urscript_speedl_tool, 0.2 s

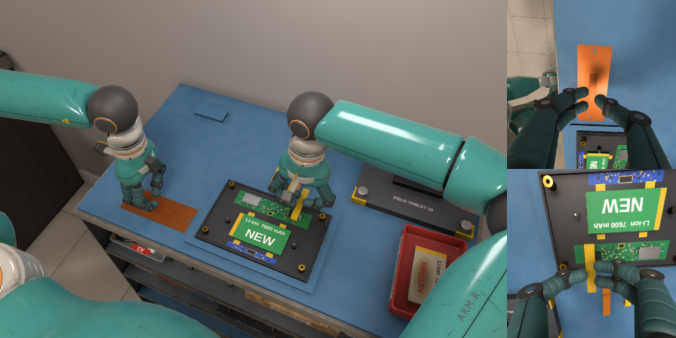R 67 646 414, -1 100 0, -91 -1 41, 7, tips 0 -13 130, 12 11 131, -12 11 131. L -223 639 433, 1 100 1, 41 -1 91, 8, tips 0 13 146, 12 -12 147, -12 -12 146. Base. Camera 700, -3 79 61, 100 4 0

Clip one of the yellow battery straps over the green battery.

speedl(in_tool([0.222, 0.060, 0.006, 0.00, 0.00, 0.00]), a=5) # right
rq_move(255) # right
set_thumb([0.000, 0.000, 0.000]) # right
set_index([0.000, 0.000, 0.000]) # right
set_middle([0.000, 0.000, 0.000]) # right
speedl(in_tool([0.000, 0.000, 0.000, 0.00, 0.00, 0.00]), a=5) # left
rq_move(240) # left
set_thumb([0.000, 0.000, 0.000]) # left
set_index([0.000, 0.000, 0.000]) # left
set_middle([0.000, 0.000, 0.000]) # left
set_base([0.000, 0.000, 0.00])
